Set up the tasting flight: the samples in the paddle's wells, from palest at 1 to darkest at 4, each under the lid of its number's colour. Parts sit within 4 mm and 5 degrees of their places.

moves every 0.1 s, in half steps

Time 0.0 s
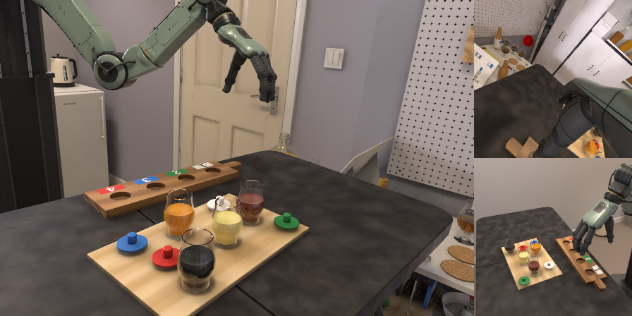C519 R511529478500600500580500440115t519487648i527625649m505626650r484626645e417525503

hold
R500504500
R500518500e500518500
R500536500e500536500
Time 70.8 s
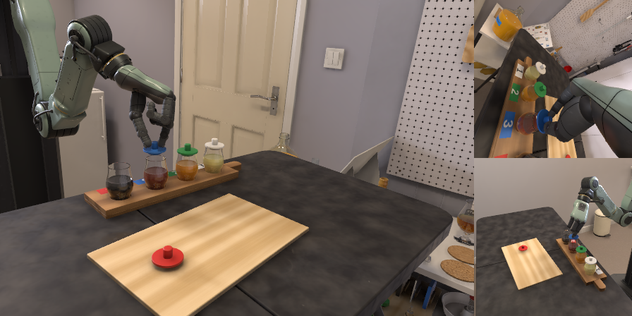C519 R459555438513593467597495524004t520538649i522567651m508554578r487551569e379560489

R506520499
R504518500
R502516499
R500512500
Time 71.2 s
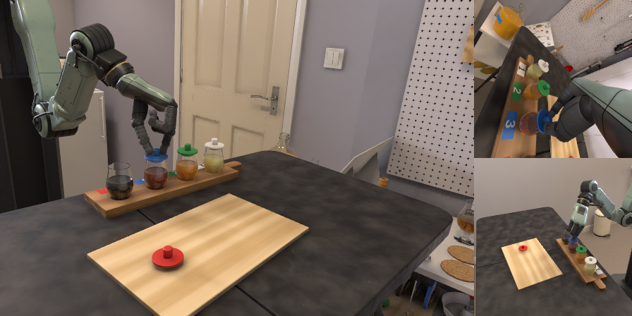C519 R460559438513594467597495524004t520538649i522567651m508554578r487551569e377561490

R498506501
hold
R500502500
hold
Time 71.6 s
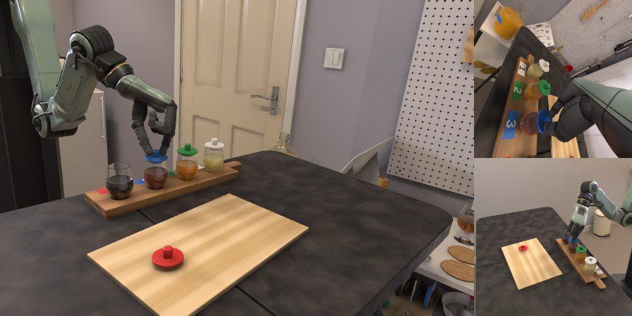C519 R460560438513593467597495524004t519538649i522567651m508554578r487551569e377561491

Rt501505499i501495499
R500502500500498500500t500502500i500498500
R500502500500496500500t500499500i500500499
Ri500501500
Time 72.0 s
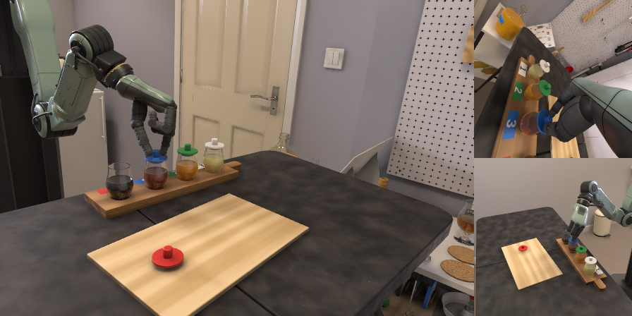C519 R460560438514593467596495526005t519537649i522568651m508554578r487551569e377561491

Rt500499500
Rt501499500i500501500
Rt501496500i500503499
Rt501492500i499508499m500500502r500499503
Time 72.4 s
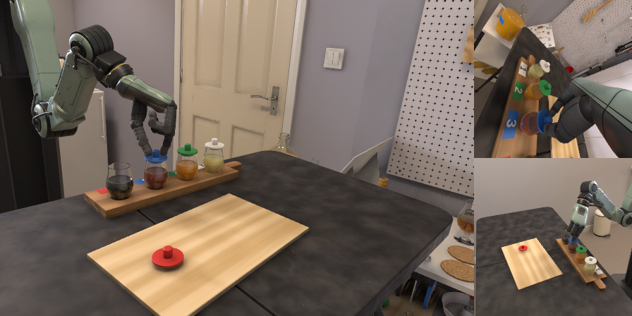C519 R460560438514593467596495526008t519535648i522571650m508554578r487551569e377561491

Rt501488500i498512500r500499506
R500496500t501489500m500497506r500498507
R500486500500502500500t501492500i499505500m500499505r500499506
R503478492499504498500t500499500r500499504
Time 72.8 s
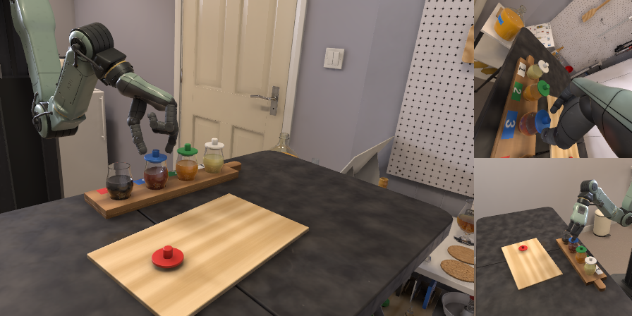C519 R460559438513594467597495526024t520524648i520581650m508552583r487548577e377561490

R507478477t500504500m500500503r500500503
R512486458500502500500t500506500m499500503
R518498433501504502500t500505500
R525504414500508500500t500504500m500500503
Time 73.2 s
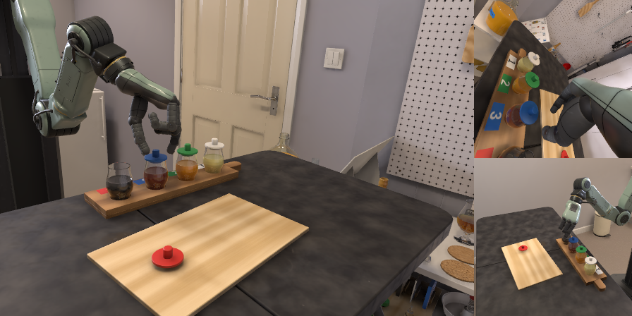C519 R463556426512594467597495522019t520529648i520582650m508552587r487548580e382558484

R529508402499512498500m500500503
R531512397497514499500i500499500m500501502
R531514397497512499500
R529516397497512499500
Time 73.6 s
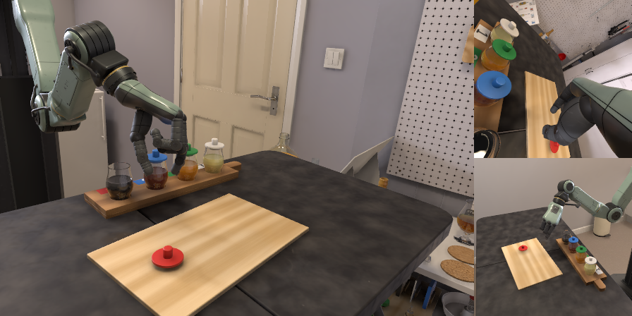C519 R470559404509594466599495513017t520531649i520582650m508552589r487549580e388551472

R529516397497512499500
R529518397497512497500
R530518399495514498500
R527518407496512500500
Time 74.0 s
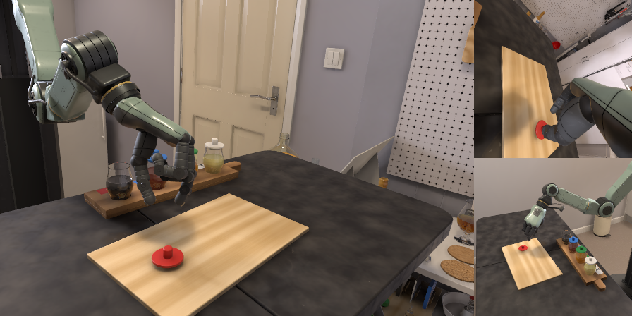C519 R476563381505593464600496504017t520531648i520582650m508553589r487549580e394543461

R524516421497506499500
R518516442
R510514467
R503512488
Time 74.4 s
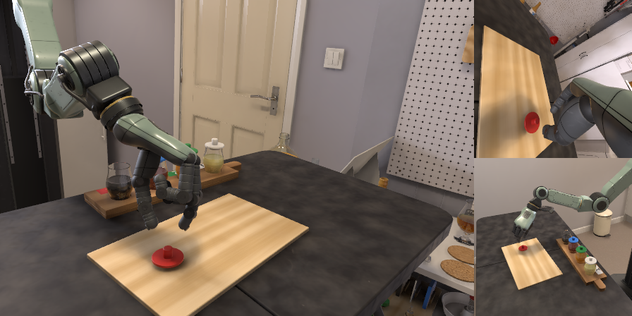C519 R479567370505593464600496502017t520531648i520582650m508553589r487549580e397535453

R501504497
hold
R500500500
hold
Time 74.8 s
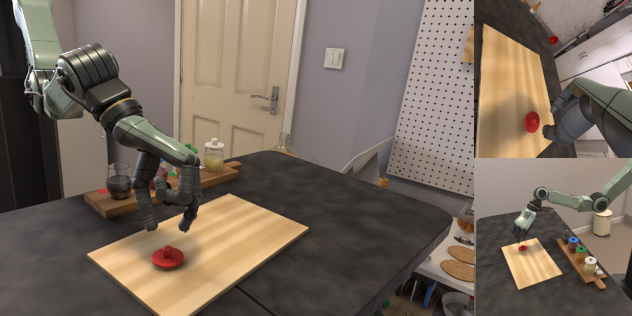C519 R479567370505593463600495502017t520531648i520582650m508553589r487549580e397535453

hold
hold
R500510500499502498500t499502500i500496500
R500524500t500504500i501494500
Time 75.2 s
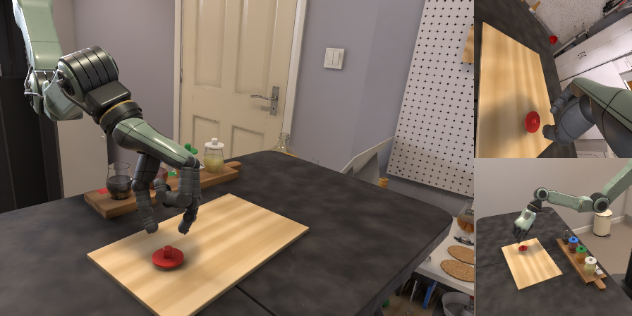C519 R479569370506593463600494501015t519532648i520580650m508553589r487549580e397535454

R501538502t500504500i501494500
R501544502t500504500i501494500
R498540501t500504500i501494500
R498528501i501494500
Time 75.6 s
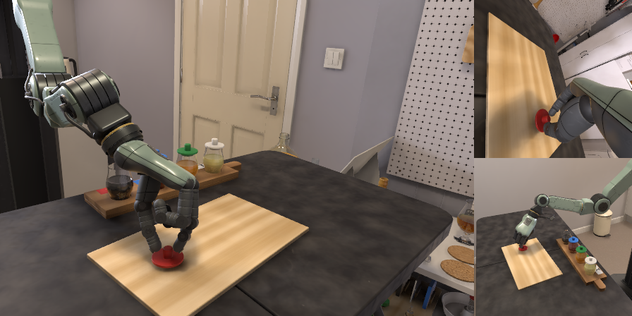C519 R479577370506593463600495501007t520536649i521573650m508553589r487549580e396537455

R500512500t500504500i501494500
Rt499504500i500494500
Rt500501500i500497499
R500502500t501504498i501494497m500500498r500500498
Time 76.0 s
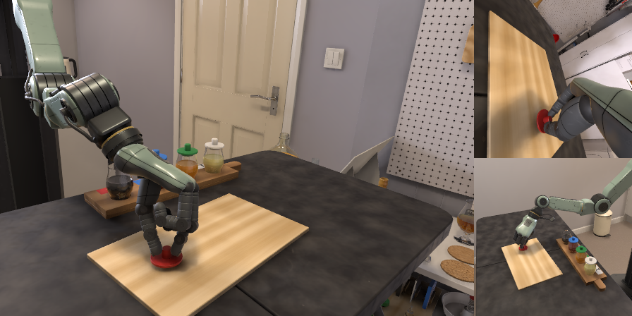C519 R479578370506593463600494501004t519538649i521569651m508553589r487549580e396537455

R500502500t501506498i501494497m500500496r500500496
Rt501508498i501493498
Rm500500496r500500496
Rm500500496r500500497
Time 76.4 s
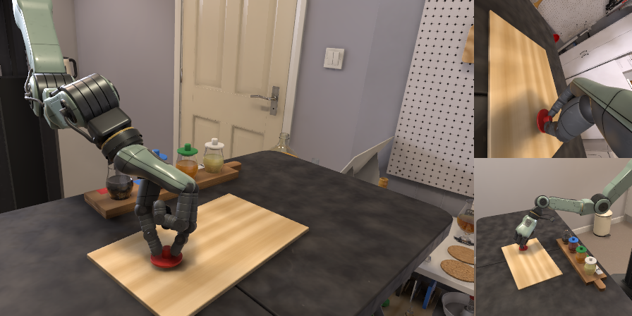C519 R479578370506593463600494501003t519538648i522568650m508553584r487549574e396537455

R500498500m500500496r500500497
R500488500m500500496r500501497
R499472503501498502500
R489456516m500501497r500501498
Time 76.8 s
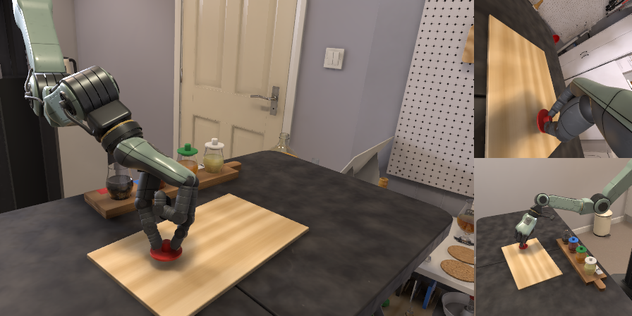C519 R479574371506593463600495502003t519538648i522568650m508553580r487550571e396537455

R477446532
R464450551r500501498
R454454564500498500500
R447460574
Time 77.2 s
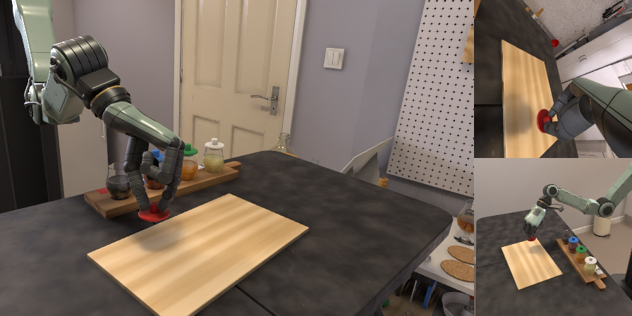C519 R470563383507592462600494503003t519539648i522568650m508554578r487551569e391544461

R442466581503498501500
R441470583503496501500
R442472585
R440474586502498504500
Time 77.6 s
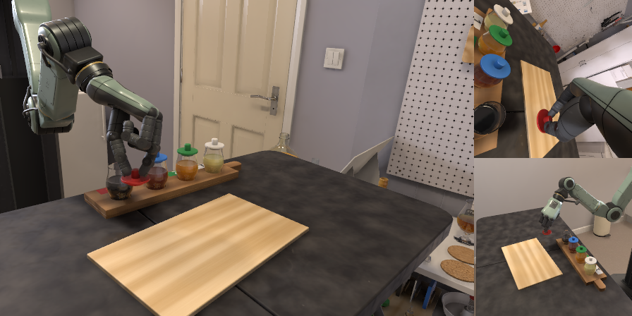C519 R457556401508592463600494505003t519539648i522568650m508554578r487551569e383553472

R441478583502496504500
R446482576
R453486567503498501500
R462492556
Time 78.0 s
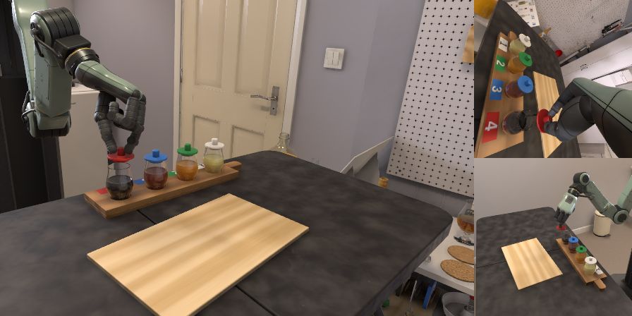C519 R447552416508592462600494507003t519539648i522568650m508554578r487551569e377558481

R469500544
R482512528
R493516510
R498512501
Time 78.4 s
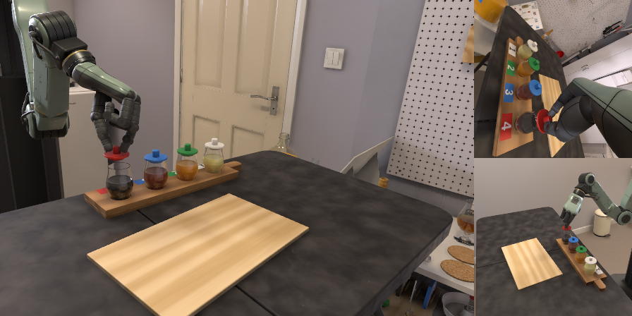C519 R443554422508593463600494507003t519539648i522568650m508554578r487551569e373561486

R500504500
hold
hold
hold
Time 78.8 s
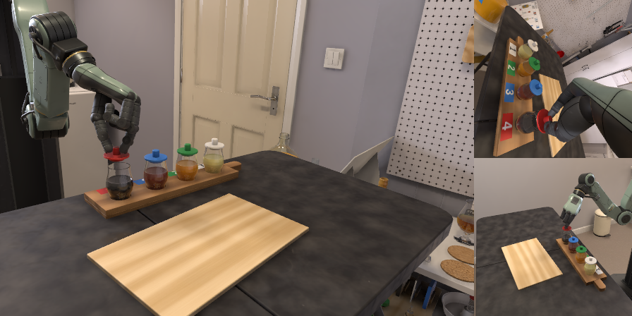C519 R443554422508593463600495507003t519539648i522568650m508554578r487551569e373561487

R504510500
R506518499
R504520500
R503518501
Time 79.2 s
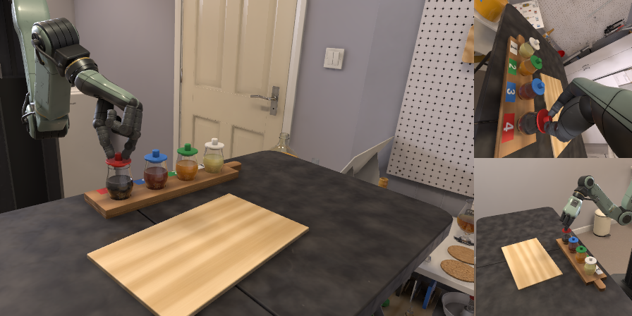C519 R444558422507593464600495507003t519539648i522568650m508554578r487551569e372561488

R502516499
R500512500
R500506500
hold
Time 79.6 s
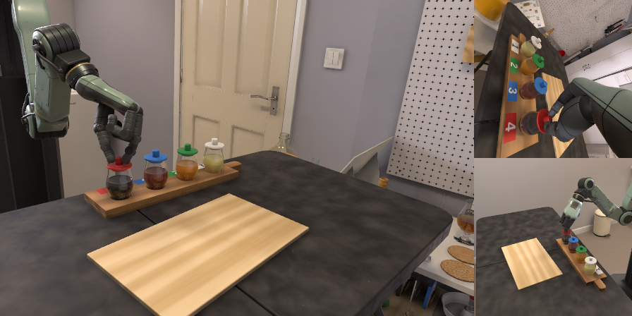C519 R444560422508593463600495507003t519539648i522568650m508554578r487551569e371562489

hold
R500502500500498500500t501503499i501497499
R500502500500496500500t501500500i500499500
Rt500499500i500501500
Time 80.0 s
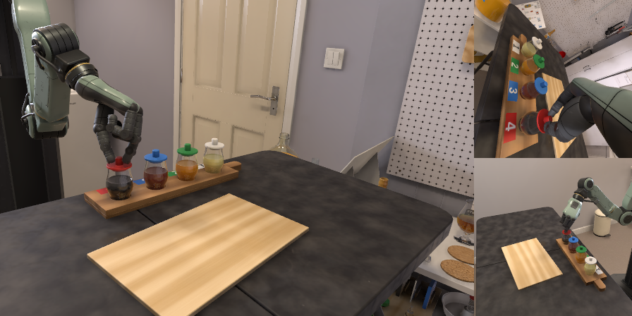C519 R444560422508593463599495509004t519538648i522569651m508554578r487551569e371562489

hold
Rt500499500i500501500
Rt500498500i499501500
Rt500494500i499506500m500500501r500500501
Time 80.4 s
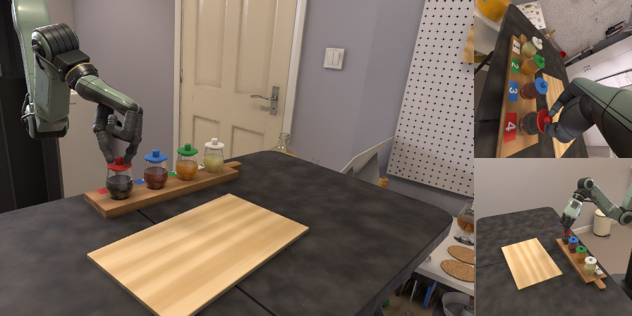C519 R444560422508593463599495509007t519536648i521570651m508554578r487551569e371562489

Rt501490500i499511499m500498504r500499505
R499496498t501496501i500504500m500498505r500498506
R499484498500502500500t501495501i499504500m500499506r500499506
R496472502500504500500t500496500i499504500m500500506r500499505
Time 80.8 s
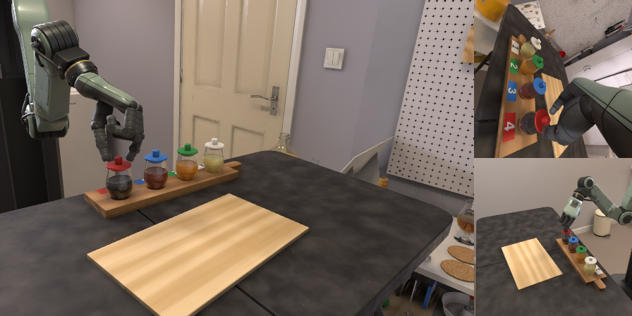C519 R444558422508593463600495508017t520529649i521578650m508552584r487549576e372562488

R487462506502504499500t500494500i499508500m500501505
R475460509503508497500t500492500i499510500m500500503r500500503
R465466509508520492500t500491500i499510500m500500502
R457472512511528491500t500489500i500511500r500500501
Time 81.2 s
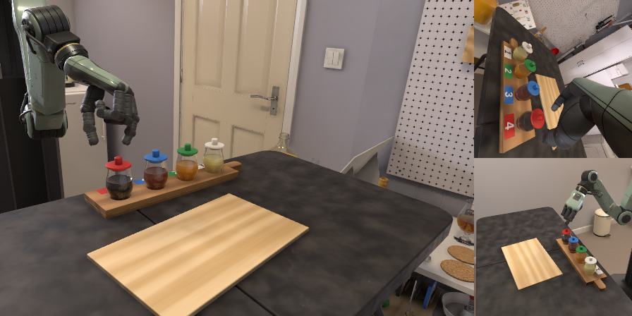C519 R437550424508594466599490496033t519519649i519590650m508552589r487549579e371561487

R452472515512532488500t500489500i500511500
R448472516512532488500t500489500i500511500
R448476516511530491500t500489500i500510500
R454478514509526491500t500489500i500510500
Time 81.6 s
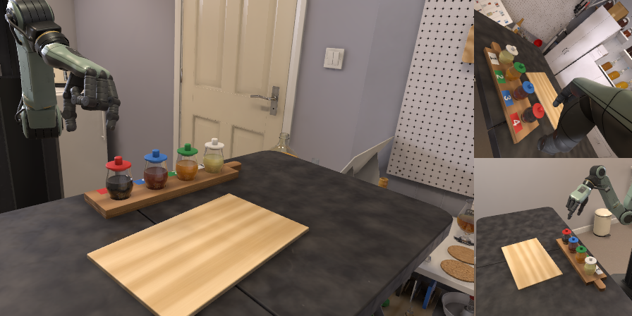C519 R426544428510596472595483472054t519505649i520604650m508552589r487549579e367563491

R467484510506518493500t500489500i500511500
R480492504504510498500t500489500i500511500
R494498501503504501500t500489499i500510499
Rt500491498i500509498
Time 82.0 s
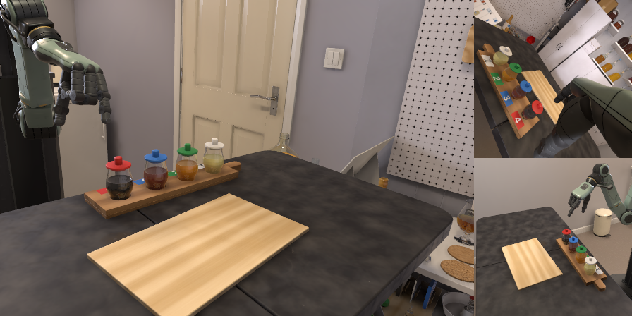C519 R423543429510596474592481465076t519490648i519618650m508552589r487549579e365563492

R502500499500500500500i500508498
hold
hold
hold
